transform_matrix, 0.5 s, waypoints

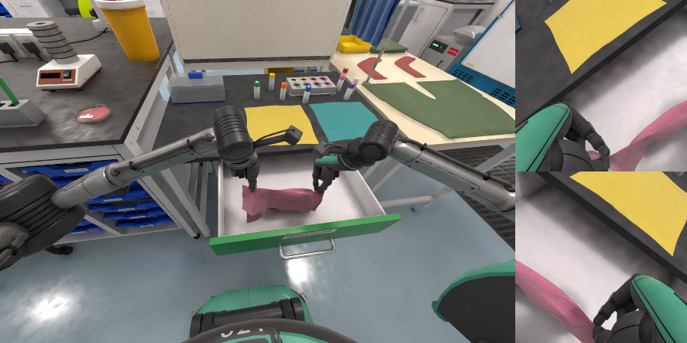R 400 -237 820, -34 9 -94, 94 5 -33, 0, tips 12 43 123, 16 56 125, 6 45 63, -10 43 56, -22 42 51. L 407 -44 860, -32 -9 -94, -95 6 31, 0, tips 11 -42 123, 17 -53 124, 6 -45 63, -10 -43 56, -22 -42 50. Base. Head -8 42. Camera 154 -11 1248, 61 -10 -78, -14 -99 2
right matrix: -0.015 0.942 -0.336 0.400 0.995 0.047 0.089 -0.237 0.100 -0.333 -0.938 0.820; gripper: 0.000; thumb: 0.012 0.043 0.123; index: 0.016 0.056 0.125; middle: 0.006 0.045 0.063; ring: -0.010 0.043 0.056; little: -0.022 0.042 0.051
left matrix: -0.030 -0.948 -0.318 0.407 -0.994 0.062 -0.091 -0.044 0.106 0.314 -0.944 0.860; gripper: 0.000; thumb: 0.011 -0.042 0.123; index: 0.017 -0.053 0.124; middle: 0.006 -0.045 0.063; ring: -0.010 -0.043 0.056; little: -0.022 -0.042 0.050
base: 0.000 0.000 0.000
head: -0.138 0.733

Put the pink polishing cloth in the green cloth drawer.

right matrix: -0.012 0.956 -0.292 0.440 0.996 0.039 0.086 -0.239 0.094 -0.289 -0.953 0.798; thumb: 0.017 0.054 0.119; index: 0.018 0.043 0.120; ring: -0.011 0.042 0.056; little: -0.021 0.042 0.051
left matrix: -0.038 -0.960 -0.276 0.448 -0.994 0.064 -0.086 -0.044 0.100 0.272 -0.957 0.835; thumb: 0.016 -0.053 0.119; index: 0.019 -0.040 0.119; middle: 0.006 -0.046 0.063; ring: -0.011 -0.042 0.056
